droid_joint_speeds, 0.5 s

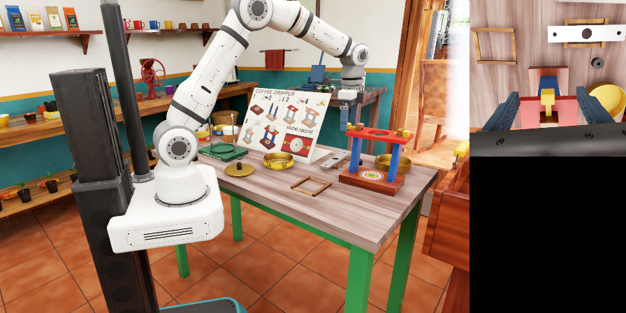R joints -11 31 86 0 63 59, 635 115 198, 0 0 -100, 74 67 0, 78. Torso joints 483. Base. Camera 127 -784 477, 11 93 -36, 99 -15 -6

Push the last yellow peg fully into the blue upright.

[-0.02, 0.03, -0.08, -0.19, 0.07, -1.58, 0.29, 0.000, 0.000, 0.000, 0.000]
